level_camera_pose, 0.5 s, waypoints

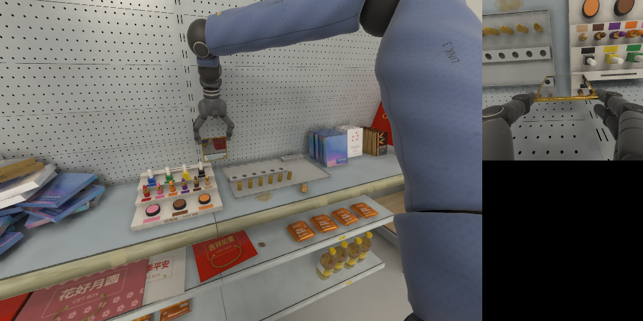R -116 244 671, -5 98 22, -98 0 -20, 105, tips 0 -59 179, 15 67 179, -15 70 178. Base. Head -18 28. Camera 451, 0 47 88, 100 0 0
R471561418495598522402500480105t500500500i500500500m500500500 B500500500 E500500

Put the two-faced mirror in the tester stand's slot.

R441561409495598521402500480090t500512500i500483501m500500501
